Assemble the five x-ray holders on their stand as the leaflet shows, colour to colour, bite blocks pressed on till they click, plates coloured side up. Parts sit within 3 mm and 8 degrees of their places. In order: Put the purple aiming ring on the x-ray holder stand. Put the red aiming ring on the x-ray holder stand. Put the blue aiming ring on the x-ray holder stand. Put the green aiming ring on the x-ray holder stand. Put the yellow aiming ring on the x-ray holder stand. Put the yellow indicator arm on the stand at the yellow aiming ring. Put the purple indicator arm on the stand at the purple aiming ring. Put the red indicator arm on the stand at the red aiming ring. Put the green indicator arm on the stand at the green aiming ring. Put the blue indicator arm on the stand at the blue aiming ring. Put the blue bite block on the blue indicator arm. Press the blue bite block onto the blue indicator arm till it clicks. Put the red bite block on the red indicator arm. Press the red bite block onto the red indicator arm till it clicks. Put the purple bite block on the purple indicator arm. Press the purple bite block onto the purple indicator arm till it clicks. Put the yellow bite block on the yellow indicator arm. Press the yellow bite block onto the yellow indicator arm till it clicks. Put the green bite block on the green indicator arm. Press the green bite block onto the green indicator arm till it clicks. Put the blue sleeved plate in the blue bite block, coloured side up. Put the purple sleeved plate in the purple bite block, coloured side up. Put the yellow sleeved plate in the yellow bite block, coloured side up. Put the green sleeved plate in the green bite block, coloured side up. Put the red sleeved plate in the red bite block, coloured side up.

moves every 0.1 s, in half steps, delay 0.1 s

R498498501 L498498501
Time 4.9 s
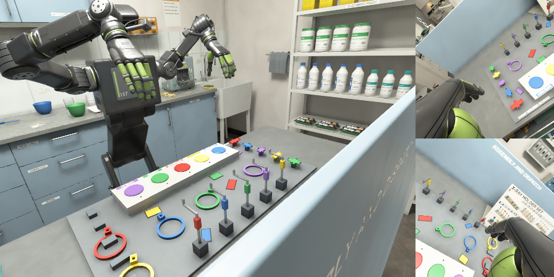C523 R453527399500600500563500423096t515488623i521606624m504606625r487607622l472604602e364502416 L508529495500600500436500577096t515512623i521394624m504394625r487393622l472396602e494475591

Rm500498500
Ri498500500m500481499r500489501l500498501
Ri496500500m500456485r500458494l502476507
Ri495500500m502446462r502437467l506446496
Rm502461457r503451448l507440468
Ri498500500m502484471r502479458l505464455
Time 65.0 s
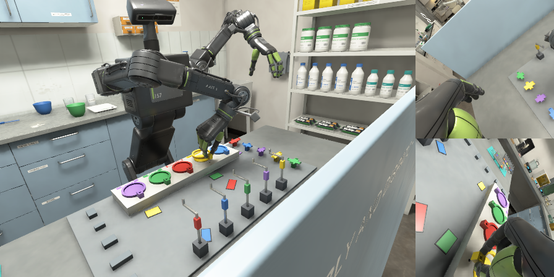C523 R495587422481596520424498435003t515533624i516557625m506545563r490543556l478542551e456513412 L552529478500600500433500574096t515512623i521394624m504394625r487393622l472396602e534475574

hold
Rt503513496i502489496
hold
hold
R494498499
hold
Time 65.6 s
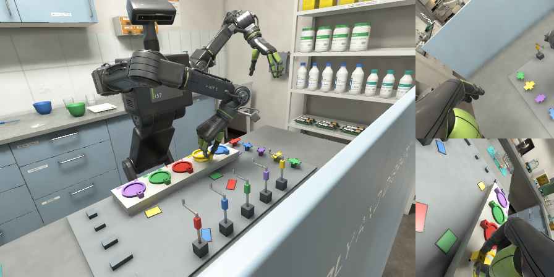C523 R495587422481596520424498435003t516534624i516557625m506545563r490543556l478542551e456513412 L552529478500600500433500574096t515512623i521394624m504394625r487393622l472396602e535476574

hold
hold
R498502501500498500500
R498508504503496500500
R498512504
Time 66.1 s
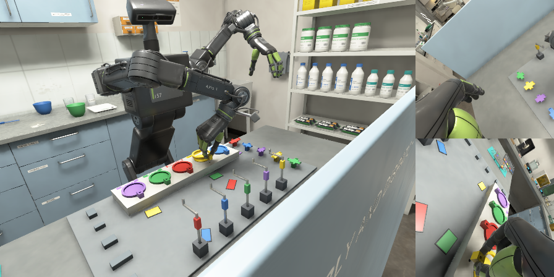C523 R495588422480596520425498434003t516534624i516558625m506545563r490543556l478542551e456514412 L552529478500600500433500574096t515512623i521394624m504394625r487393622l472396602e535475574

R497510502
R497510502
R497508500
R497506500
R497504500
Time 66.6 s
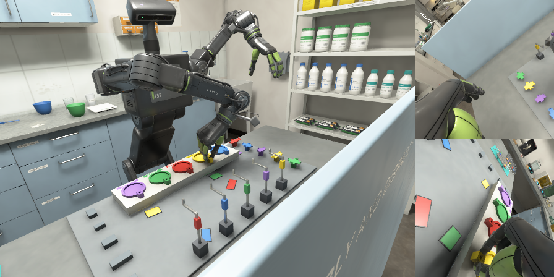C523 R495591423480596521425499434003t516534624i516558625m506545563r490543556l478542551e456515412 L552529478500600500433500574096t515512623i521394624m504394625r487393622l472396602e535475574

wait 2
Rt501510497i501491497
Rt500503499i500497499
Rt500499500i500501500
Rt500497500i500503500
Rt501495500i500505500
Rt500493500i499508500m500498503r500498504l501498502
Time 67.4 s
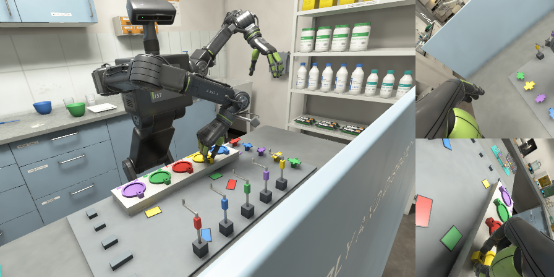C523 R495591423480596521425499434006t515531624i516560625m506545563r490543556l478542551e456516413 L552529478500600500433500574096t515512623i521394624m504394625r487393622l472396602e535475574

Rt500497500i499506500m500499504l500498505
Rt499499500m500499507r500498507l500499504
Rm500501505r500500504l500499503
Rm500500503r500500503l500500502
Rm500500502r500500502
